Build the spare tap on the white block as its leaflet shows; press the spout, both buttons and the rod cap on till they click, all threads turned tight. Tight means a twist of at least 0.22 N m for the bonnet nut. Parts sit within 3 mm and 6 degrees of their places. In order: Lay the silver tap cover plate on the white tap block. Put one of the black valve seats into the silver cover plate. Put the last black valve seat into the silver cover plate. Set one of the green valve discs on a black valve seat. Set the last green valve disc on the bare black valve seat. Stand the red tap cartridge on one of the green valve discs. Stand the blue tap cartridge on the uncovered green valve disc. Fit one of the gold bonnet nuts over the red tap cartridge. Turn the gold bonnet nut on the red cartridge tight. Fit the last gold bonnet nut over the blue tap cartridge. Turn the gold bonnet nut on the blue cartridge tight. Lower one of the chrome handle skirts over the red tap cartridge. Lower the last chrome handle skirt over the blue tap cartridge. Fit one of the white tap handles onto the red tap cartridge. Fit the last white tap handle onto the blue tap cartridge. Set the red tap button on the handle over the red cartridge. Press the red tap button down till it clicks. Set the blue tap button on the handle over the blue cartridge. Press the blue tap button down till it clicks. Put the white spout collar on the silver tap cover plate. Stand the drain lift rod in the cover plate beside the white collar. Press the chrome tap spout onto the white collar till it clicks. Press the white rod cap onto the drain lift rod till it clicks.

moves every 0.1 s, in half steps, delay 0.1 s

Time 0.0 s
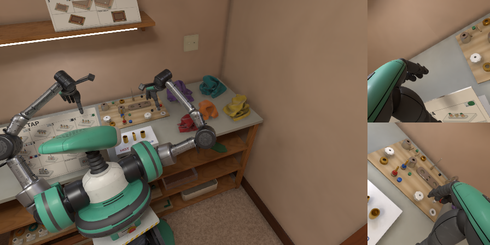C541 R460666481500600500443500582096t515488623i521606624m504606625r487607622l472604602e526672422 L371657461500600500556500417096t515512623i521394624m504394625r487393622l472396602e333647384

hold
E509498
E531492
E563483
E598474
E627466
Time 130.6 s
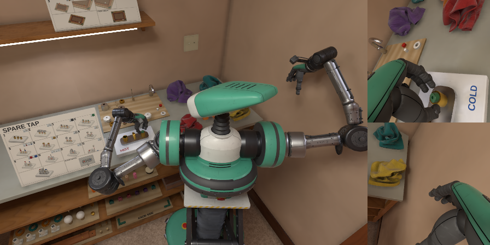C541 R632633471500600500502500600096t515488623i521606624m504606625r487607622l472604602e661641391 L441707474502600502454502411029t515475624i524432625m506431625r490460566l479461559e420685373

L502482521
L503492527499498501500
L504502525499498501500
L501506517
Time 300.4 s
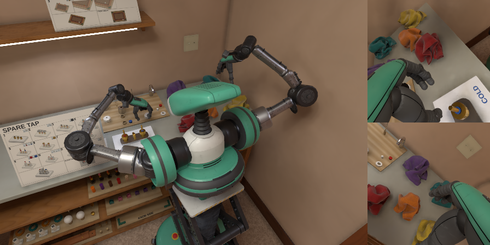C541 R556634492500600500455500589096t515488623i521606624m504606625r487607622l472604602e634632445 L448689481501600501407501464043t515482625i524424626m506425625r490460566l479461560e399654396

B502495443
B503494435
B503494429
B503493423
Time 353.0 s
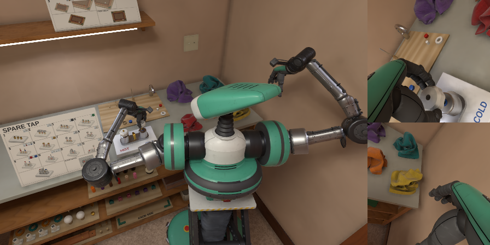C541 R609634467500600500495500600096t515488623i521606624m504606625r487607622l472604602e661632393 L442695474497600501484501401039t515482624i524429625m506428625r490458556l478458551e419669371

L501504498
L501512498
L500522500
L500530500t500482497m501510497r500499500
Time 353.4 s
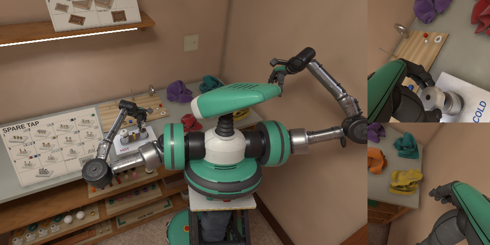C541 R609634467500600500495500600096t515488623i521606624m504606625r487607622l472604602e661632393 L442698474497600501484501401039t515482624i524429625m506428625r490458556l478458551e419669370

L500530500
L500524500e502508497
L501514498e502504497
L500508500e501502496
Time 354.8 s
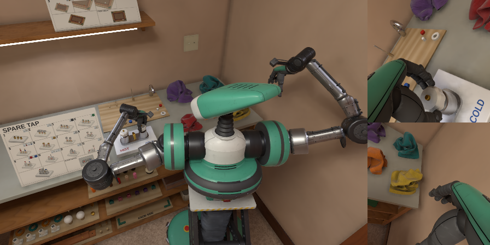C541 R608634467500600500495500600096t515488623i521606624m504606625r487607622l472604602e661632393 L442700474497600501484501401044t514485624i524427625m507426625r490457556l478458551e419670370

L500476500t501505500i500491500m500492500r500503503
L500488500t501503500r500502506l501502505
Lm499497500r500501504l501501504
L500498500i499498500r500500503l501502504
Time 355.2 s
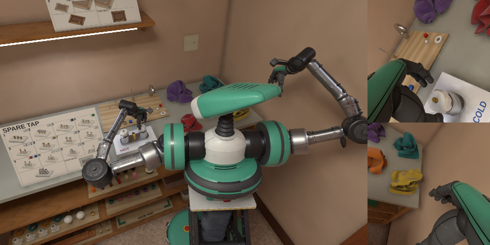C541 R609634467500600500495500600096t515488623i521606624m504606625r487607622l472604602e661632393 L442696474497600501484501401057t514490624i524419625m507418626r490460560l478460554e419669371

Lr500500502l500501505
Lt500496500i500503500m500503500r500500505
L500494500t500490500i500509500m500509500
L500488500500498500500t500488500i500511500m500511500
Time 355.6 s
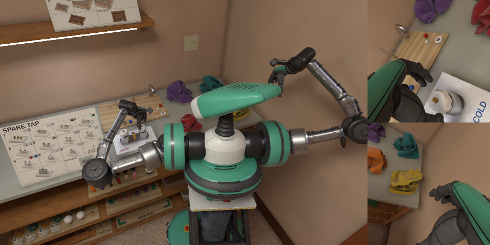C541 R609634467500600500495500600096t515488623i521606624m504606625r487607622l472604602e661632393 L442696474497600501484501401055t515488624i524419625m506419626r490460564l478461559e419669371

L503476505500496500500t501496500i500502500m500502499
L506470515500494500500i500501500m500502500
L516478535500492500500t500497500i500502500m500502500
L525496555500490500500t500495499m500504499r500500499
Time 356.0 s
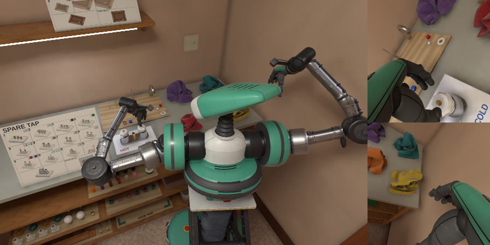C541 R609633467500600500495500600096t515488623i521606624m504606625r487607622l472604602e661632393 L443692476497600501486501401042t515481625i524425625m506425625r490460566l478461560e418669373

L535510576500488500500t500498500i500502500m500502500r500501500
L541518588500486500500t500498500i500501500m500501500r500501500
L545524596500484500500t500492499i500504500m500504500r500500499l501499499
L546526600500482500500t500498500i500501500m500501500r500499500l501500500
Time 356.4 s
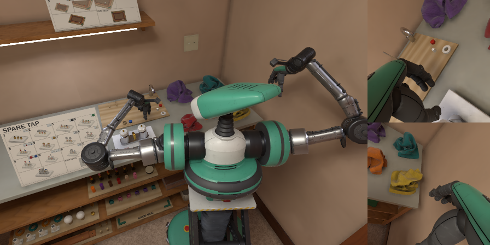C541 R609634467500600500495500600096t515488623i521606624m504606625r487607622l472604602e661632393 L450693492497600500495500400034t515478624i524429625m506429625r490461566l478461560e413663396

L544526603501482498500t500501500
L540528605501484498500r500500501
L530532605501484498500e523490610
L519534606503484500500
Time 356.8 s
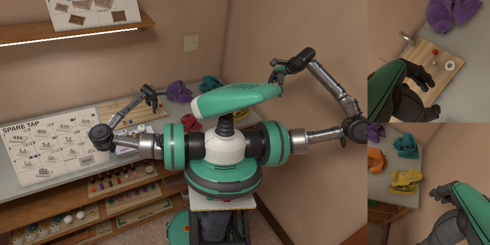C541 R609634467500600500495500600096t515488623i521606624m504606625r487607622l472604602e661632393 L459699513499600499507499400032t515477624i524430625m506430625r490460566l479461560e415662420

L507534607503482500500
L502538608501484498500
L498538610501484498500
L495536608503484500500e553504585
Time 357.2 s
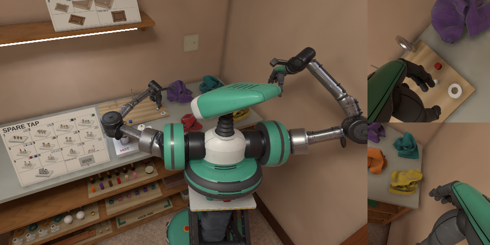C541 R609634467500600500495500600096t515488623i521606624m504606625r487607622l472604602e661632393 L461706534500600499518499402033t515477624i524429625m506430625r490460566l479461560e423662438

L496534596502484501500
L497528582502486501500
L496526563503490500500
L495520549503492500500
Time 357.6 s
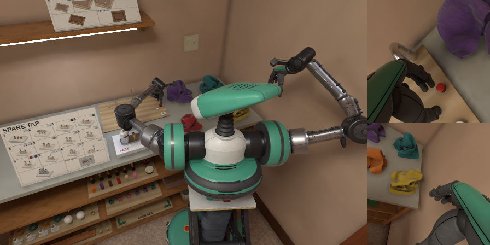C541 R609634467500600500495500600096t515488623i521606624m504606625r487607622l472604602e661632393 L461713553500600499528499404033t515477624i524429625m506430625r490460566l479461560e434664452

L495516529
L499514514502496501500
hold
L499502502
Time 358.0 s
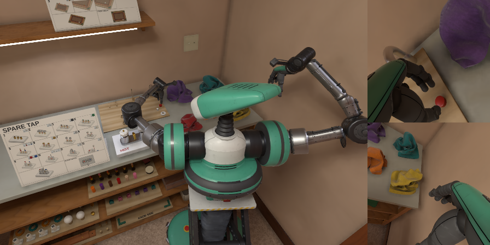C541 R609634467500600500495500600096t515488623i521606624m504606625r487607622l472604602e661632393 L461717558500600499531499405033t515477624i524429625m506430625r490460566l479461560e437665455

hold
L498500499
hold
L501504496
L501512493
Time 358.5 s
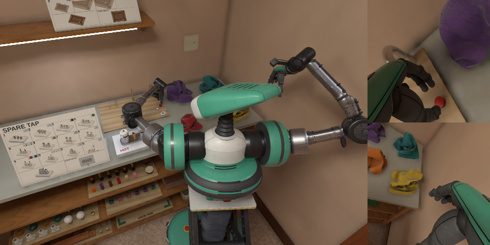C541 R609634467500600500495500600096t515488623i521606624m504606625r487607622l472604602e661632393 L460717558500600500532500405033t515477624i524429625m506430625r490460566l479461560e437665455

L501522493
L501530496
L501530498
L501526498
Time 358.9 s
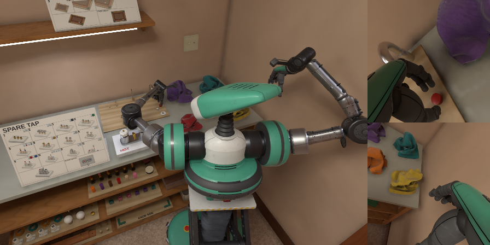C541 R609634467500600500495500600096t515488623i521606624m504606625r487607622l472604602e661632393 L461722557500600500532500405033t515477624i524429625m506430625r490460566l479461560e436667454

L500516500
L498510499
hold
hold
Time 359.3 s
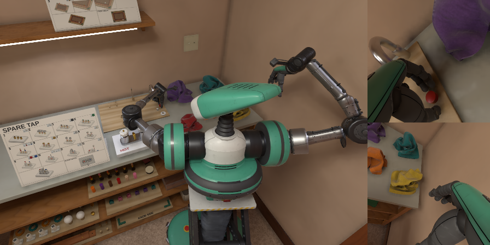C541 R609634467500600500495500600096t515488623i521606624m504606625r487607622l472604602e661632393 L461725557500600500531500405033t515477624i524430625m506430625r490460566l479461560e437668454

L500502500
hold
Lt500497500i500502500m500502500
Lt500495500i500508500m500505500
Li500504500
Lt500496500i500505500m500505500
Lt500496500i500505500m500505500
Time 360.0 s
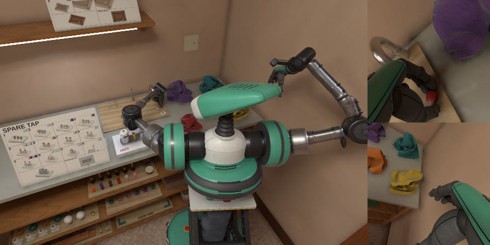C541 R609634467500600500495500600096t515488623i521606624m504606625r487607622l472604602e661632393 L461725557500600500532500405024t515473624i524434625m506435625r490460566l479461560e437668454

Lt500496500
Lt500496500m500503500
Lt500498499i499502499m500501499
Lt500494498i499502499m500503498r500500498l500499498
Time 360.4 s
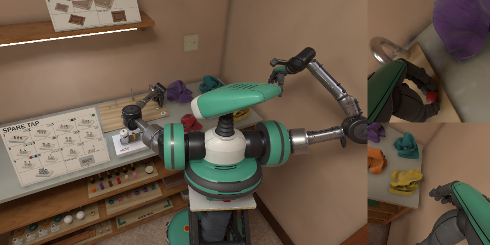C541 R609634467500600500495500600096t515488623i521606624m504606625r487607622l472604602e661632393 L461724557500600500532500405018t515470624i524438625m506437625r490460566l479461560e437668454

Lt500490497i499503499m500505498r500500497l500500497
hold
Li500504499m500506498r500500497l501500497
Lt500491498r500500497
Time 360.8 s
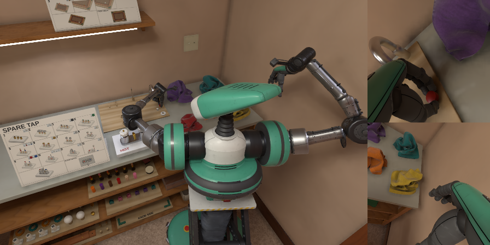C541 R609634467500600500495500600096t515488623i521606624m504606625r487607622l472604602e661632393 L461725557500600500532500405016t515469624i523439625m506438625r490460563l479461557e437668454

L500498500l501499498
L501494498r500500497l500500498
L501486498l500500498e497488498
L501476496
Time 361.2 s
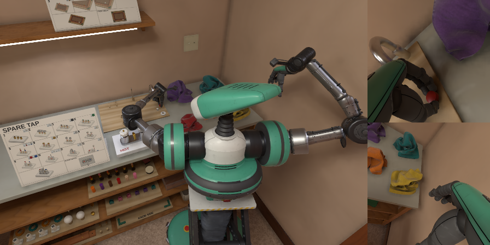C541 R609634467500600500495500600096t515488623i521606624m504606625r487607622l472604602e661632393 L461724557500600500531500405015t515469624i524439625m507438625r490460560l479461554e436667454

L502472484r500499498l500499498
L506472469
L509476453
L512476443r499499498l500499499
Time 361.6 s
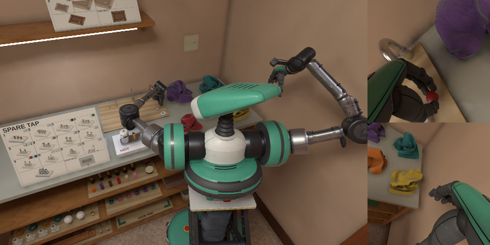C541 R609634467500600500495500600096t515488623i521606624m504606625r487607622l472604602e661632393 L462718552500600500532500405015t515469624i524439625m507438625r490459558l479460552e432665450

L515476433500502500500
L516474424
L516472414r500498499l500499499e464486449
L520470406e465484444
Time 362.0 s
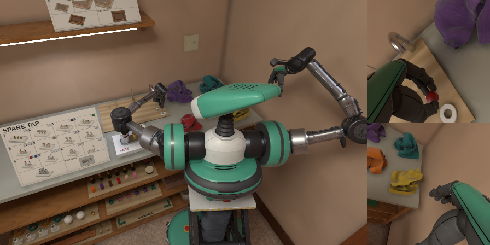C541 R609634467500600500495500600096t515488623i521606624m504606625r487607622l472604602e661632393 L465713537500600501531501405015t515469624i524439625m507438625r490458556l478459551e425664441

L522468398
L523468393
L522466390498502499500
L518464390
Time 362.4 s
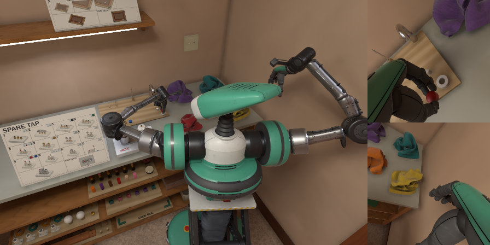C541 R609634467500600500495500600096t515488623i521606624m504606625r487607622l472604602e661632393 L469707516500600501530501405015t515469624i524439625m507438625r490457556l478458551e418662428

L504464391
L484464394
L458466401
L437468412
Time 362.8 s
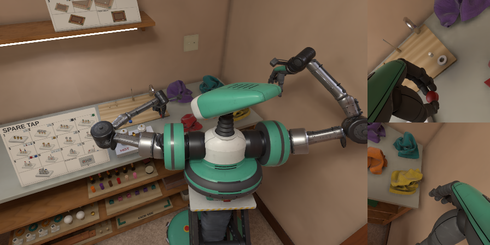C541 R609634467500600500495500600096t515488623i521606624m504606625r487607622l472604602e661632393 L466700494500600501530501405015t515469624i524439625m507438625r490457556l478458551e413662409

L415470426e497516374
L405472436498502499500e509526375
L400476442e519532385
L402476444498502499500
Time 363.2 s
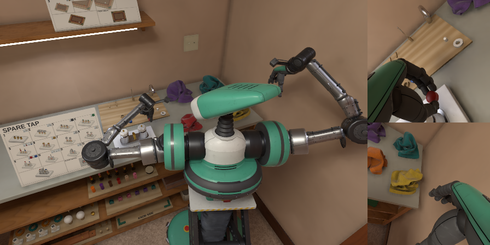C541 R609633467500600500495500600096t515488623i521606624m504606625r487607622l472604602e661632393 L448694481501600501529501404015t515469624i524439625m507438625r490457556l478458551e414667384

L402476444
L403476445
L411478451
L424482458499502502500e522520459
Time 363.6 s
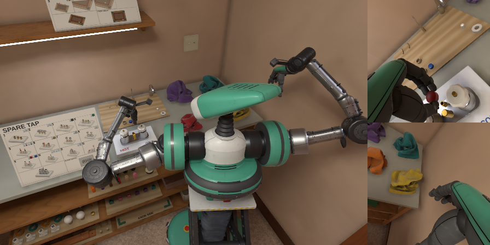C541 R609634467500600500495500600096t515488623i521606624m504606625r487607622l472604602e661632393 L429689470501600501529500404015t515469624i524439625m507438625r490457556l478458551e421671367

L439488465
L453494473
L471500485
L488506493
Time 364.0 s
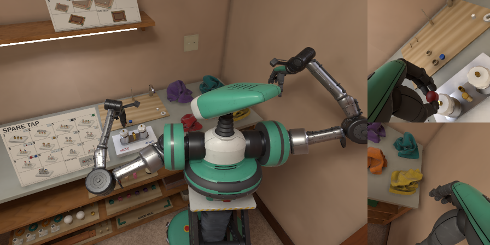C541 R609633467500600500495500600096t515488623i521606624m504606625r487607622l472604602e661632393 L419688464500600500528500404015t515469624i524439625m507438625r490457556l478458551e424674363

L497506498
hold
hold
L499508502499500502500
L499516502498500503500
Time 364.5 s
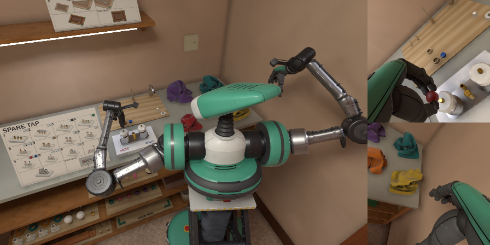C541 R609634467500600500495500600096t515488623i521606624m504606625r487607622l472604602e661632393 L418689464500600500528500404015t515469624i524439625m507438625r490457556l478458551e424674362

L499528502496500505500i499502499m499507497
L499536502
L499534502
L500528500
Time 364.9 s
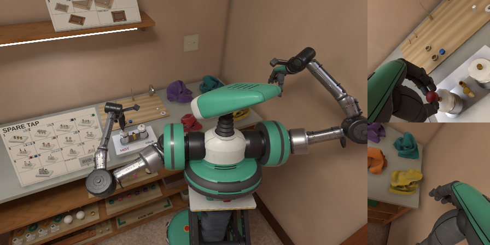C541 R609634467500600500495500600096t515488623i521606624m504606625r487607622l472604602e661632393 L418695464498600498528499404015t515469624i523439625m506438625r490457556l478458551e425673361

L500518500e503506500
L500512500
hold
hold
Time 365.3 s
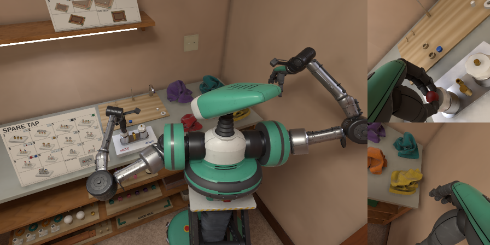C541 R609633467500600500495500600096t515488623i521606624m504606625r487607622l472604602e661632393 L418698464498600498528499404015t516469624i523439625m506439624r490457556l478458551e425674360

L500500500499500502500
hold
hold
Lt499490497i500502500m500506498
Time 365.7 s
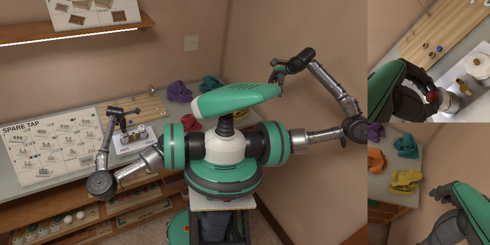C541 R609634467500600500495500600096t515488623i521606624m504606625r487607622l472604602e661632393 L418698464497600498528499404015t516469624i523439625m506439624r490457556l478458551e425674360

hold
hold
Lt499493498m500504499
L499500502t500498500i500501500m500502500
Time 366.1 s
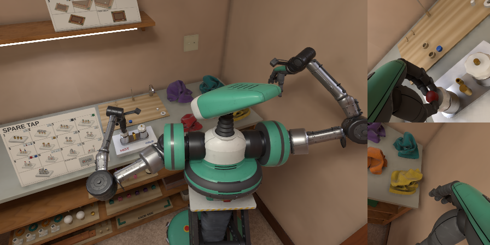C541 R609634467500600500495500600096t515488623i521606624m504606625r487607622l472604602e661632393 L418698464497600498528499404015t515468624i524439625m506438625r490457556l478458551e425674360

L499496502t500501500i500499500m500500499
L498494499t500501500i500498500m500499500
L498488499t500501500i500497500m500498500
L498484499t500501500m500498500
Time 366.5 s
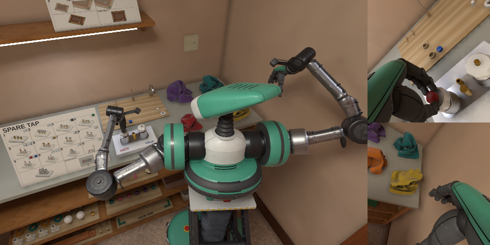C541 R609634467500600500495500600096t515488623i521606624m504606625r487607622l472604602e661632393 L418697464497600498528499404019t515471624i524438625m506437625r490457556l478458551e425674360

L500482500
L501486498
Lt500501500i500499500m500499500r500502504l500502504
L500496500t500501500i500498500m500499500r500501504l500501503
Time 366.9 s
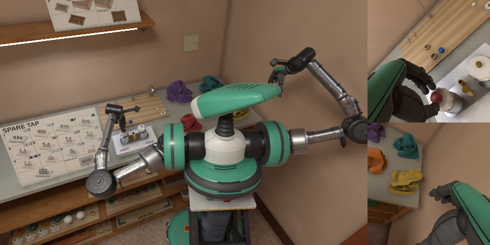C541 R609634467500600500495500600096t515488623i521606624m504606625r487607622l472604602e661632393 L418694464497600498528499404021t515471624i524436625m506435625r490457556l478458551e425673361

Lm500499500r500502507l501502506
Lt500501500l500500503
Lr500500504l500500503
Lm500499500r500500502l500500502
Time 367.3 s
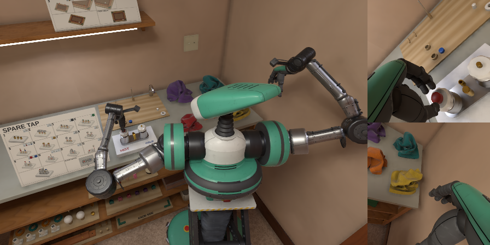C541 R609634467500600500495500600096t515488623i521606624m504606625r487607622l472604602e661632393 L418694464497600498528499404023t515472624i524434625m506434625r490459563l478460556e424673361

Lr500500502
Lt500496500i500503500m500503500r500501502l501501503
Lt500495500i500504500l501501502
Li500504500m500504500
Lt500496500i500505500m501504500
